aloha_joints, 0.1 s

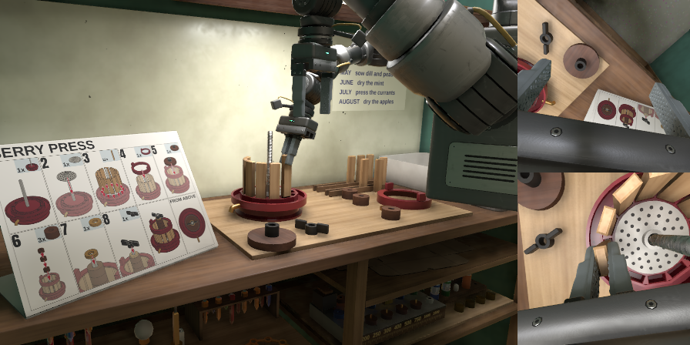R joints 113 26 -114 105 -49 13 -80, 546 -100 978, 11 36 -93, 95 -30 0, 11. L joints 133 24 -91 128 -76 41 -160, 363 134 1132, 0 0 -100, 0 100 0, 110. Torso joints 692. Base. Camera 14 876 1169, 53 -83 -20, -84 -54 2
[2.321, 0.412, -1.591, 2.238, -1.325, 0.708, -2.801, 1.00, 1.968, 0.460, -1.994, 1.834, -0.853, 0.235, -1.392, 0.10, 0.692, 0.000, 0.000, 0.000]

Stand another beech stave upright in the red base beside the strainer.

[2.321, 0.412, -1.591, 2.238, -1.325, 0.708, -2.801, 1.00, 1.947, 0.460, -2.000, 1.834, -0.843, 0.212, -1.399, 0.00, 0.692, 0.000, 0.000, 0.000]
